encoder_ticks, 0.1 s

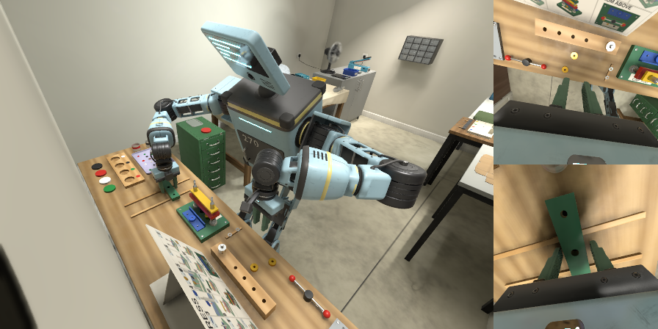R joints 91 57 -87 115 73 -82 -21, 423 -271 22, -1 -1 -100, -99 17 1, 52. L joints 134 59 -103 120 -78 89 -126, 417 270 220, 0 0 -100, -11 -99 0, 25. Torso joints 443. Base. Camera 804 539 761, -62 -54 -58, -68 73 5
3081,2695,1059,3358,2878,1113,1806,52,3573,2718,876,3415,1165,3066,613,25,443,0,0,2048

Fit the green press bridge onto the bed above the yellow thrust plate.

3081,2694,1059,3355,2878,1113,1804,29,3573,2718,876,3415,1165,3066,613,25,443,0,0,2048
